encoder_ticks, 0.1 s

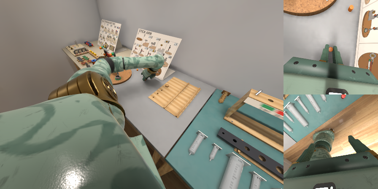R joints 126 58 -76 134 -106 131 -146, 346 -222 254, 0 0 -100, 0 -100 0, 110. L joints 34 74 -24 95 91 -125 -21, 429 611 16, -13 48 -87, 96 27 1, 14. Torso joints 203. Base. Head 66 46. Camera 161 74 457, 28 64 -72, 91 -41 0
3486,2709,1187,3578,846,3541,388,110,2436,2893,1771,3128,3087,630,1805,14,203,0,0,2048,2798,2569

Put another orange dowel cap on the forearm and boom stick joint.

3486,2709,1187,3578,846,3541,388,110,2440,2895,1771,3130,3093,623,1808,0,203,0,0,2048,2798,2570
